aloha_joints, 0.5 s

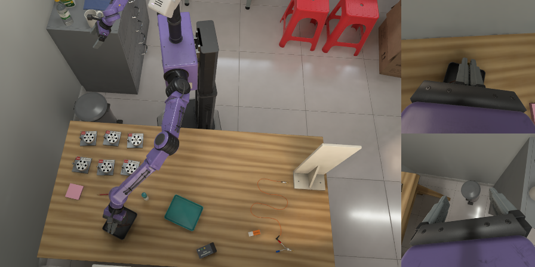R joints 122 73 60 134 42 71 41, 506 -226 1035, 65 10 -75, 15 -99 0, 94. L joints 120 77 23 58 63 37 56, 473 829 904, 33 62 -71, 88 -47 0, 7. Torso joints 758. Base. Camera 95 1042 2513, -7 -38 -92, -99 14 2
[2.101, 1.337, 0.400, 1.007, 1.095, 0.642, 0.980, 0.07, 2.131, 1.268, 1.055, 2.339, 0.738, 1.247, 0.722, 1.00, 0.758, 0.000, 0.000, 0.000]

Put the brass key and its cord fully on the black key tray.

[2.044, 1.363, 0.358, 1.185, 0.778, 0.633, 1.379, 0.04, 2.131, 1.268, 1.055, 2.339, 0.739, 1.247, 0.722, 1.00, 0.758, 0.000, 0.000, 0.000]
